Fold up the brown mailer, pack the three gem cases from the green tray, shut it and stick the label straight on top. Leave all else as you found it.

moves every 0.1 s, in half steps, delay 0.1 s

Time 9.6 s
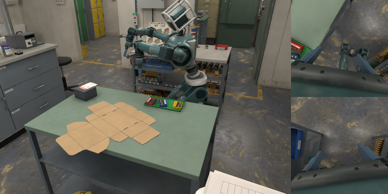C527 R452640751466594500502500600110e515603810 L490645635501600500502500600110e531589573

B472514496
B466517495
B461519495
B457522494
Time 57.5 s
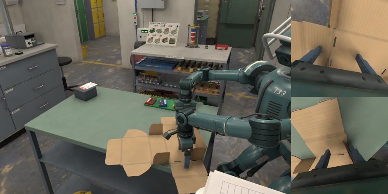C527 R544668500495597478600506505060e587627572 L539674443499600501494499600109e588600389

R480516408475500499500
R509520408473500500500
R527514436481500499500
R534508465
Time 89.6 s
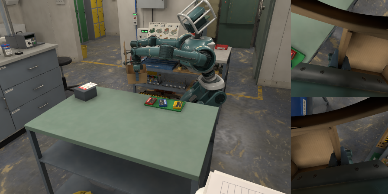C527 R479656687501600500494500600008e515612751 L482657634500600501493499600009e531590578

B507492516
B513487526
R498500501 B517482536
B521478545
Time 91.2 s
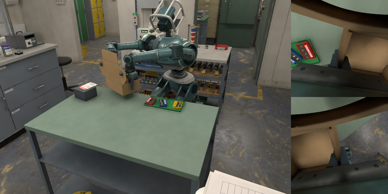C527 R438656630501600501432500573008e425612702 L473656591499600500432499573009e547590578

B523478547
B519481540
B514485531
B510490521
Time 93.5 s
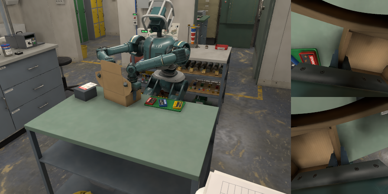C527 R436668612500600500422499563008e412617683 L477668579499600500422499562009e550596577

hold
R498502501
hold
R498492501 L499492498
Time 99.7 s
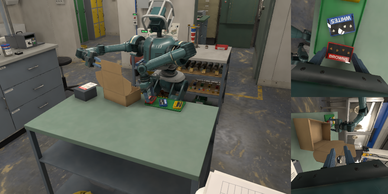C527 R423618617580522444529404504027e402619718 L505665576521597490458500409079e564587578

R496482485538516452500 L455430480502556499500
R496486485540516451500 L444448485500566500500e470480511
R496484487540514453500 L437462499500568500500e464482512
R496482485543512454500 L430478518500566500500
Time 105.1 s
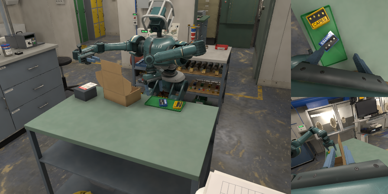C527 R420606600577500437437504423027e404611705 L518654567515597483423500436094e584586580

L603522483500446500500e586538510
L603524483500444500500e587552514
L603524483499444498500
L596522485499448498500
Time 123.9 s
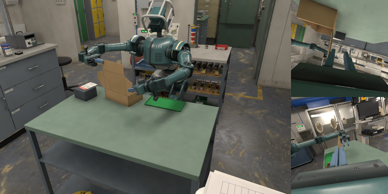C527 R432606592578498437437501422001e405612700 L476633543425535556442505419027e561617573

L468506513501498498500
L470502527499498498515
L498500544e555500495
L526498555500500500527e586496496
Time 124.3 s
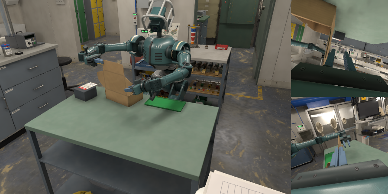C527 R432606592578498437437501422001e405612699 L470634548424535555443506418033e565617573

L524498560
L498498565
L463498567502508501500
L438498566502514501486
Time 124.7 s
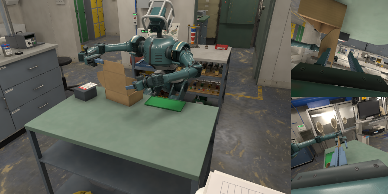C527 R432606592578499437437502422002e405612699 L473633561424535555443506418056e574618573

L441500546500512500500
L461500522500504500460
L479500508500500500460
L490500503500498500467
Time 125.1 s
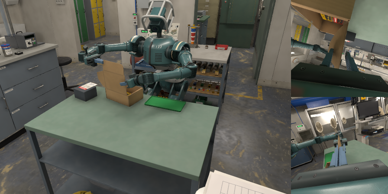C527 R432606592577499437437501423001e405612700 L462633569428534561437507422029e566618573

L494500500
L496500499
L494500502
L494500502
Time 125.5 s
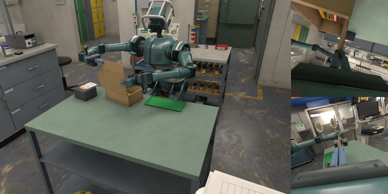C527 R432606592577499437437501423001e405612699 L461633569428535560438507422006e566618573

L494500502
hold
hold
R510502507480500518500
R517504516460500534500
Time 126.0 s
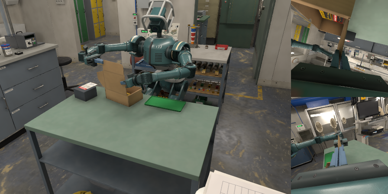C527 R432606592577499437437501423001e405612700 L461633569428535560438507422006e566618573

R520508519455500540500
R520510517453500541500
R520514517452500541500
R517516516452500541500
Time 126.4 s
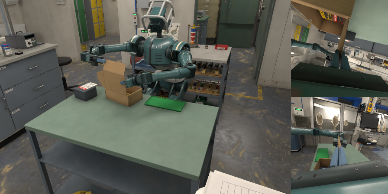C527 R436608597578498437443455431002e403618705 L461633569428535560438506422006e566618573

R517518514452500541500e498516515
R516518512453502541500
R513520511452502541500
R510524507452502541500
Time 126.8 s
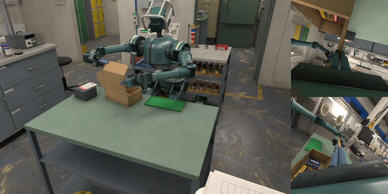C527 R439611600578498437461420454002e403622709 L461633569428535560438506422006e566618573

R508524506452502541500
R507524504452502541500
R504524501451502539500 L497502505
R504524499451502539500
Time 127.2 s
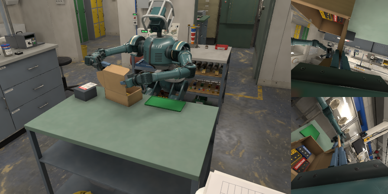C527 R440617602579499438488402486002e404629710 L461633569428534560438506422006e566618573

R501524496449502540500
R500522494452504537512
R500510494469504523500
R501500496
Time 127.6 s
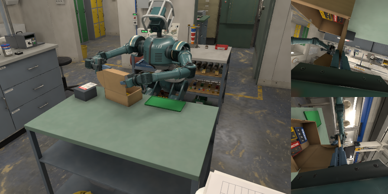C527 R440622602579499438514403520007e405634709 L461633569428534560438506422006e566618573

hold
R495500504502500499506
R468496526512500490500
R442492546517500487500
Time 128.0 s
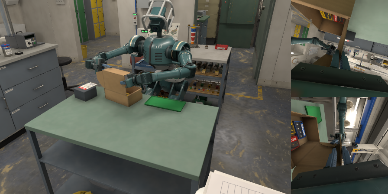C527 R439622603579499438515403520020e405633711 L461633570428534560438506422006e566618573

R444502545500496508500
R463512530476492534505
R471520521465490545500
R471524521463488546503e499494496
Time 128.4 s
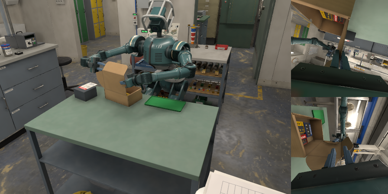C527 R429623610580504440522405523025e404632715 L460633570428534560438507422006e566618573

R470522517463488546500e499490496
R470522513464490548500
R470518505464492548500
R470516496464494548500
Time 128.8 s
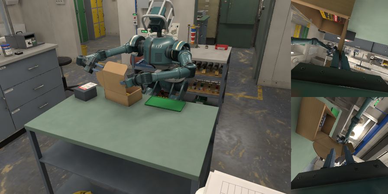C527 R422628615581518444552433553028e404631714 L460633570428534560438507422006e566618573

R470512490464494548500
R468512489464494548500
R467512487464492548500
R469510488467494543500
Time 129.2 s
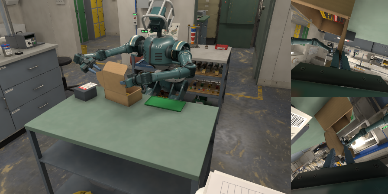C527 R415631613575531441566472569028e404630711 L460633570428534560438507422006e566618573

R481506493479496527500
L500500500500500500500
hold
hold
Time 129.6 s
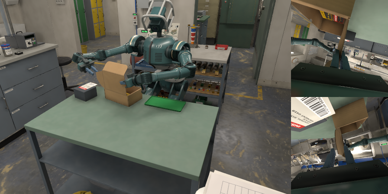C527 R411632611571535439567493574028e404630711 L460633570428534560438506422006e566618573

R477504469
R454508442500498500500
R467508443500496500500
R490504457
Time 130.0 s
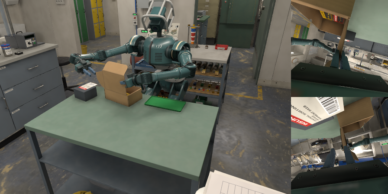C527 R406633603572534439566493575028e407627697 L460633570428534560438507422006e566618573

R521502458
R547502459501500502514
R552500493
R548496528500500500523
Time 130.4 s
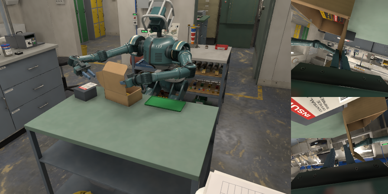C527 R412634595572535440565493575037e408628694 L460633570428534560438506422006e566618573

R548496530
R559496510499498498500
R574496481499492498500e503502489
R580498458499486498486
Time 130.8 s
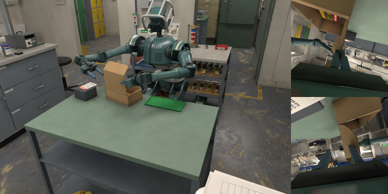C527 R423633599573535441565493576056e407630700 L461633570428534561437507422006e566618573

R558498456
R530500468500496500460
R511502482500500500460
R506502492500500500463
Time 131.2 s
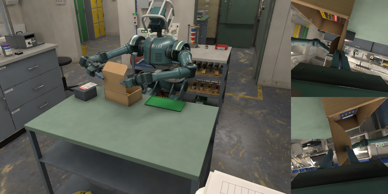C527 R434633592577534446560493580032e409630692 L460633569427534560438506421006e566618573

R503502495
R503500495
R505500496
R505500494
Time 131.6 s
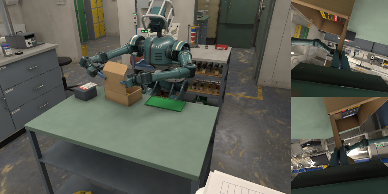C527 R434633591577535446560493580006e410630692 L461633570428534561438507422006e566618573

R503500495
hold
hold
R507500502493502504500 L498500509495498504510
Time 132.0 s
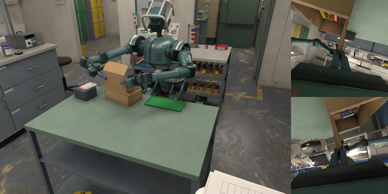C527 R435633591577534446559493580006e410630691 L461633569428534560438507422006e566618573

R510500507484502511500 L502500514490496509523
R515500516475502520500 L512500519480496518500
R520502525468500526500 L525504520468498526524
R523504529464500527500 L538508522463500530500
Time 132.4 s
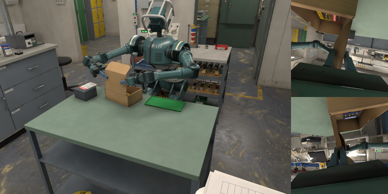C527 R438633594571535439560515578006e408633699 L463633573423534554440486421037e575619573

R522508527462498528500 L545512520463500530518
R520512525463498530500 L548516515463500530500
R518514526462498528500 L550520508465502529500
R515514523467498524500 L560520493469502523500
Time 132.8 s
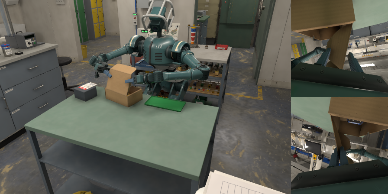C527 R442636600564531430552550569006e407639711 L474637577415530544447452431055e592624577

R511512516476500517500 L563516480482500516506
R506506507488500510500 L542500488509500495500
R502502501 L515484502536500473505e496476495
L502476508548500463500e475472486
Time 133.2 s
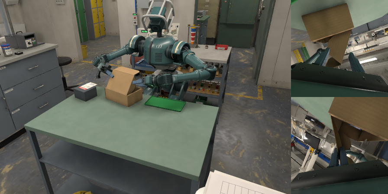C527 R444637602561529426547561563006e407641714 L483637575416530545446456428066e599623579

L501474510550500463506e476478488
L503474510548500465500e471480487
L503474510548500465505
L501474510548500463500
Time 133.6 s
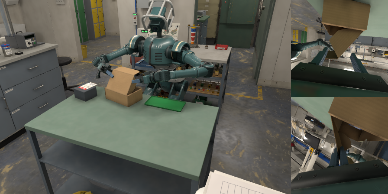C527 R444637602561529427547561564006e407641714 L484631577425532558439502420077e593618577

L499474511548500463504
L495476512543500469500
L488480516536500475500
L465484529524500483500
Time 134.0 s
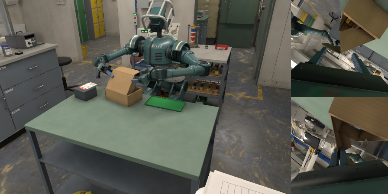C527 R444637602561529427547561564006e407641714 L483626580432528568444541428081e587616575

L447490538512500490500
L460494528505500494500
L488498510
hold
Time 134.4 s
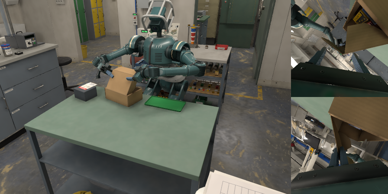C527 R444637602562529427547561564006e407641714 L475624585434528570447548431081e581616574

hold
L472504519505502496504e476494497
L450508535508504493500
L462516536500504500497
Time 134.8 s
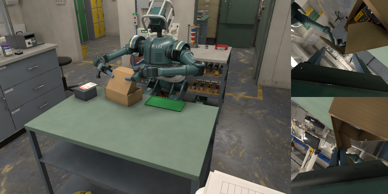C527 R444637602562529427548561564006e407641714 L469625589436527572447552433085e576615573

L486524525488500510491
L499520513478500519500
L502516506473500522493
L501516502473502522500
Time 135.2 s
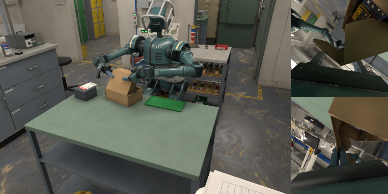C527 R444638602562529427547561564006e407641714 L468629592432529568442535427070e578617574

L500516500471502523491
L498516499471500523500
R498498499 L498514499473502522490
L496514495471502523500
